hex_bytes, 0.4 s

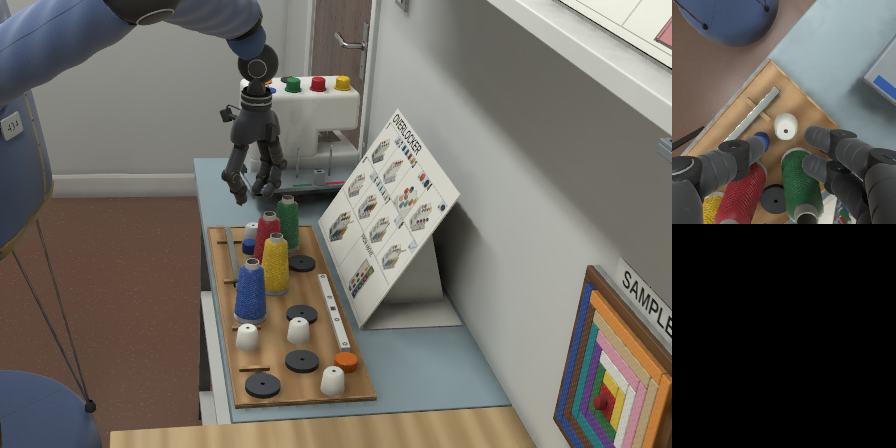R -108 789 1709, -1 100 -1, 63 1 78, 37, tips 0 -30 176, 15 29 178, -15 30 178. Base. Camera 905, 3 45 89, 100 -8 0

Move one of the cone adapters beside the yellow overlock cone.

7F27E49BA80D80F8A1C16800800800800800800800800800800800800
